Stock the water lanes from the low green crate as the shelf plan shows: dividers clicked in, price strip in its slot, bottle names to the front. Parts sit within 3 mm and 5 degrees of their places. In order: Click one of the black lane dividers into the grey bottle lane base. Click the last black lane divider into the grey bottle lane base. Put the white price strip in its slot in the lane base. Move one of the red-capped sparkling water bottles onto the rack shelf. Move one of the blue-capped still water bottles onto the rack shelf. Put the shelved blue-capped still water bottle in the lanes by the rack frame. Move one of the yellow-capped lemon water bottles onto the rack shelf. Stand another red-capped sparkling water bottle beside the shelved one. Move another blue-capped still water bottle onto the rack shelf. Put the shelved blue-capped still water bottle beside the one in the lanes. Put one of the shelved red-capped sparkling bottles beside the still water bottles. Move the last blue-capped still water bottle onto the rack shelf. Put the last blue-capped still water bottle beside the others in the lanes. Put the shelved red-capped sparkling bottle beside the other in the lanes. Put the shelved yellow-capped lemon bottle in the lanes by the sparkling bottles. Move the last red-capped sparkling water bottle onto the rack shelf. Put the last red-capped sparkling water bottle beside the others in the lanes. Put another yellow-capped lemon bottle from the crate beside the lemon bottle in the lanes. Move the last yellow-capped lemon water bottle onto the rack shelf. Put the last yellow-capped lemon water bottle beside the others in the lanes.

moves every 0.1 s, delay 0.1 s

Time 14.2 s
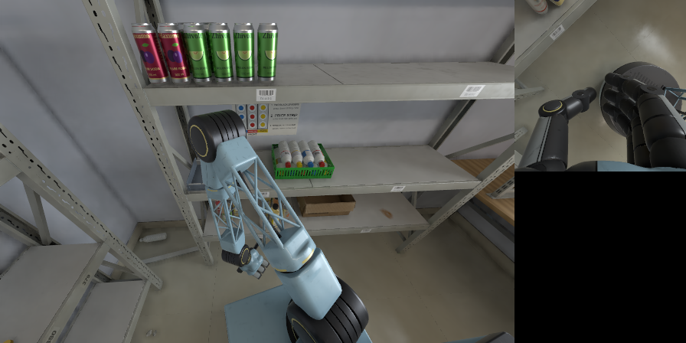C539 R499733338530593523571494430011t500481676i530516678m500516678r470516678e474556347 E483539

hold
hold
hold
hold
hold
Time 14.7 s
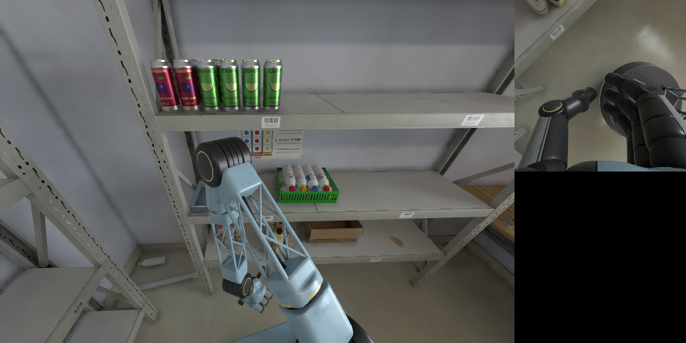C534 R501735337530593522570494429011t500481676i530516678m500516678r470516678e476558347 E485534

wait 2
R500500499500501500500
R500499499500503500500
R501498500500504501500
R501497500500506501500
R501496500500508501500
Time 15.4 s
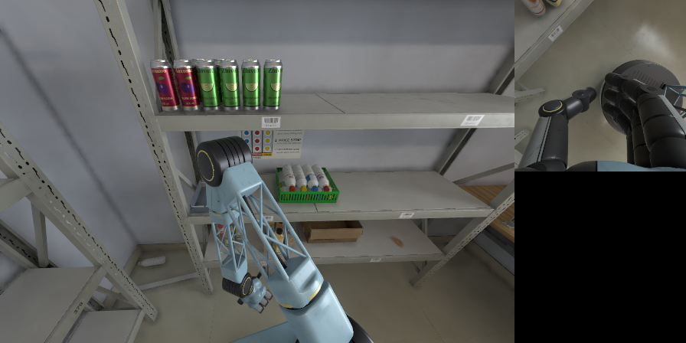C534 R501735337530593521568494427011t500481676i530516678m500516678r470516678e477558347 E485534

R500495500500509502500e510494501
R500495499500511502500e513493504
R501494499500513502500
R499494499500515503500
